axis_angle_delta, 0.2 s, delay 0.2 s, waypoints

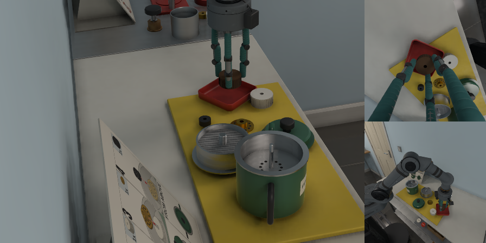R 515 -352 75, 0 0 -100, -91 -42 0, 52. Base. Camera 513 933 815, 8 -82 -56, -100 -6 -6

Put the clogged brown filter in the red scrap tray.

position: 0.4 0.5 -2.2; rotation: 0.05 0.76 0.65 0.6; gripper: 4.2
base: 0.0 0.1 0.0
